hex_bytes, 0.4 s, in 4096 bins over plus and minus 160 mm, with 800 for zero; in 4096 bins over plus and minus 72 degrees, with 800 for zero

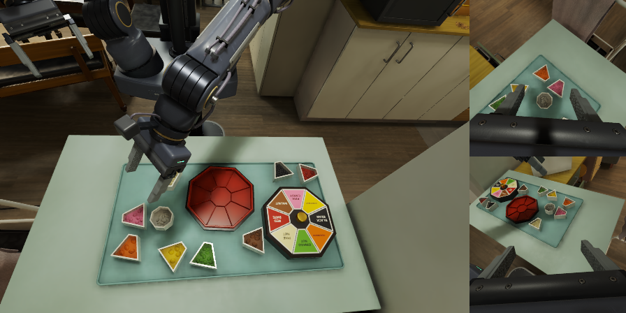R -371 371 475, 50 68 -54, -78 7 -62, 110. L -142 428 201, -44 81 -39, -67 0 75, 76. Base. Camera 1479, 9 84 53, 99 -10 0

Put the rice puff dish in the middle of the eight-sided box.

68082396B8008008000006CC7FC9AF8008008004F2800800800
